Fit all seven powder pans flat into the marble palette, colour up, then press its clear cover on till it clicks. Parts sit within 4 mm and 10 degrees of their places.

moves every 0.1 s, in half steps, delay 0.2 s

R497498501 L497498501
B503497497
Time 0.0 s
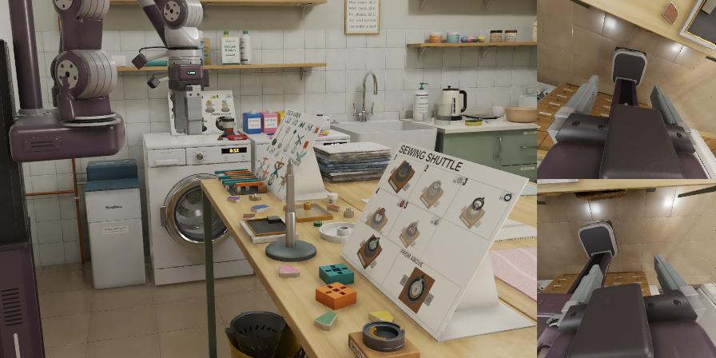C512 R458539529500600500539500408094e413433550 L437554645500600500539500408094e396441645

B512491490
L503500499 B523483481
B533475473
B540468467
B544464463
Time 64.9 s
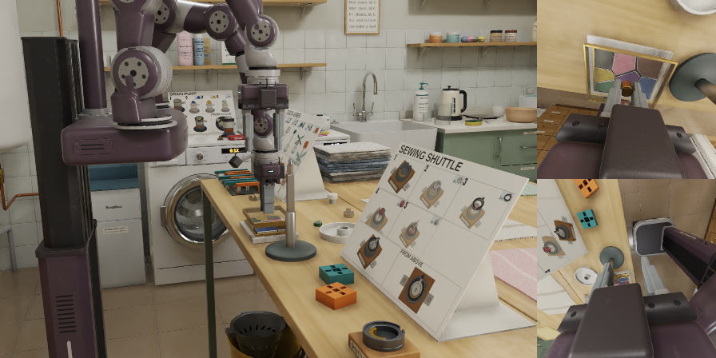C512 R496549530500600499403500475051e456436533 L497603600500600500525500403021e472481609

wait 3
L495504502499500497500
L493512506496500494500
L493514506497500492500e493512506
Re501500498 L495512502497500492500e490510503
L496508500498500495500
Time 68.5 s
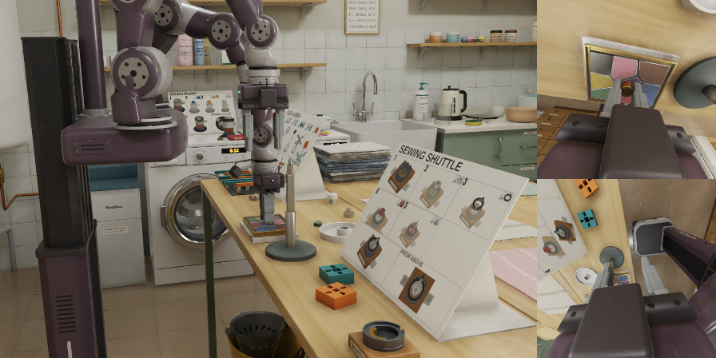C512 R496549530500600499403500475051e456435533 L497609600501600500525500403036e474486609

L496450505
L495430513
L491422544
L485426576
L482446590
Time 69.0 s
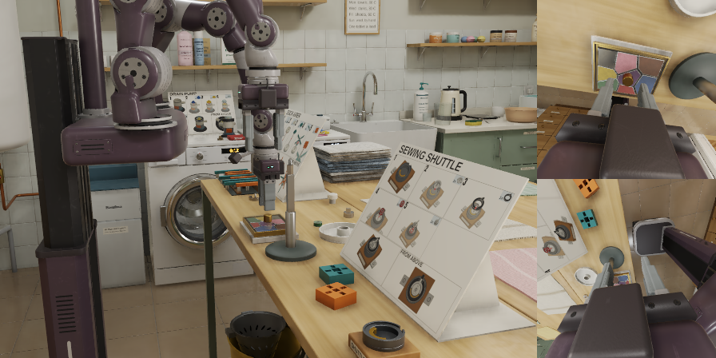C512 R496549530500600500403500474051e456435533 L496598601500600499525499403045e470477611

L484466590
L487480577
L487488559
L489492543
L493494529
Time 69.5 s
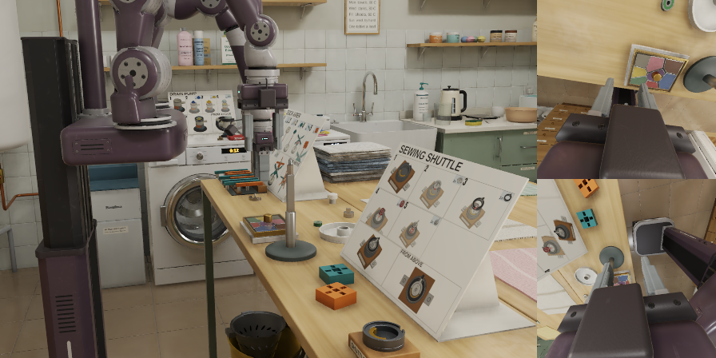C512 R496549530500600500403500475051e456436533 L493585623500600498525498403045e463465626

L496496516
hold
hold
hold
hold
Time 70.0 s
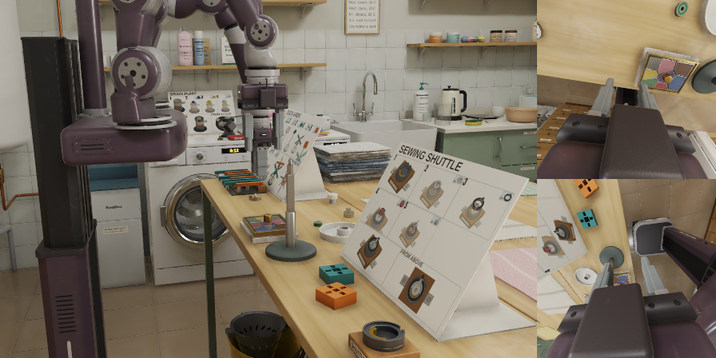C512 R496549530500600499403500475051e456435533 L492584630500600499525499403045e462463630

hold
hold
hold
hold
hold
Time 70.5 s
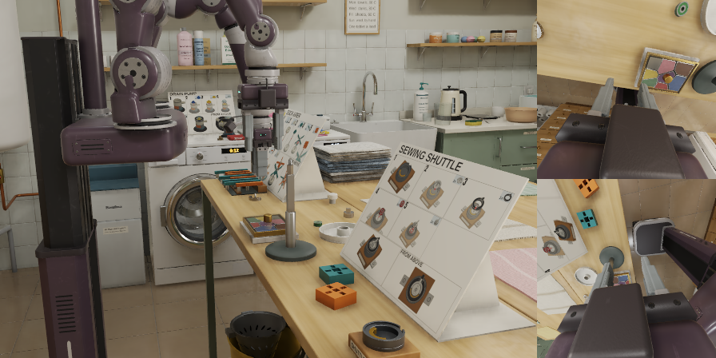C512 R496549530500600499403500474051e456435533 L492584630500600499525499403045e462463630

hold
hold
hold
hold
hold
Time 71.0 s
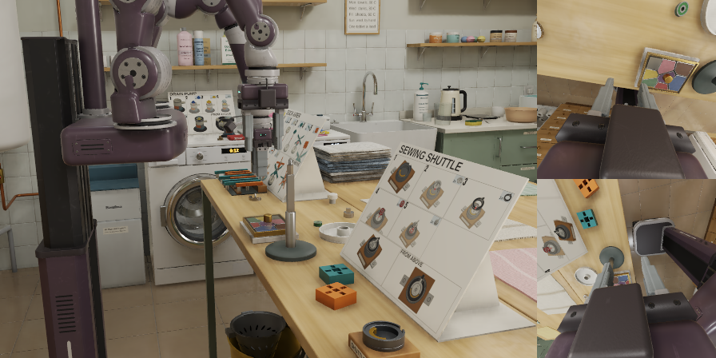C512 R496549530500600499403500474051e456435533 L492584630500600499525499403045e462463630

done
